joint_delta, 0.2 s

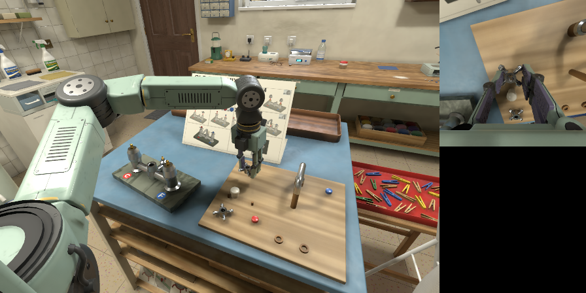R joints -40 109 89 104 76 84 -49, 724 -118 80, 9 -1 -100, -25 -97 -1, 36. Torso joints 618. Base. Camera 216 -256 508, 76 35 -56, 40 -92 -4

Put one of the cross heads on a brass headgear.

R432494414588584492429464 B500500500
